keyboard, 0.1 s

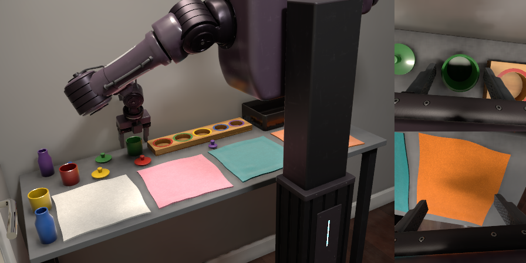R 400 492 1344, -5 100 -2, 77 5 64, 110. L -270 596 1284, -15 94 31, 89 0 46, 78. Base. Camera 646, -3 41 91, 100 7 0

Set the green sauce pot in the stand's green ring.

L> f1 w1
